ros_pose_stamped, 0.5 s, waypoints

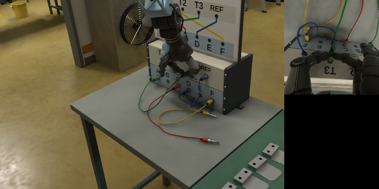R 891 -116 137, 33 8 -94, -24 97 0, 8, tips 0 -18 158, 30 96 176, 0 13 159, -30 95 176. Camera 191 -979 735, 43 74 -52, 83 -55 -10
pose: {position: {x: 0.8909, y: -0.1162, z: 0.1366}, orientation: {x: -0.118, y: 0.978, z: 0.023, w: 0.169}}
gripper: {position: 0.0076}
thumb: {thumb_x: 0.0000, thumb_y: -0.0180, thumb_z: 0.1577}
index: {index_x: 0.0303, index_y: 0.0958, index_z: 0.1762}
middle: {middle_x: 0.0000, middle_y: 0.0130, middle_z: 0.1594}
ring: {ring_x: -0.0303, ring_y: 0.0953, ring_z: 0.1761}

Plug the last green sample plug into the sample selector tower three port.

pose: {position: {x: 0.8904, y: -0.1138, z: 0.1358}, orientation: {x: -0.111, y: 0.979, z: 0.021, w: 0.170}}
gripper: {position: 0.0144}
thumb: {thumb_x: 0.0000, thumb_y: -0.0229, thumb_z: 0.1576}
index: {index_x: 0.0303, index_y: 0.0966, index_z: 0.1758}
middle: {middle_x: 0.0000, middle_y: 0.0180, middle_z: 0.1594}
ring: {ring_x: -0.0303, ring_y: 0.0953, ring_z: 0.1753}
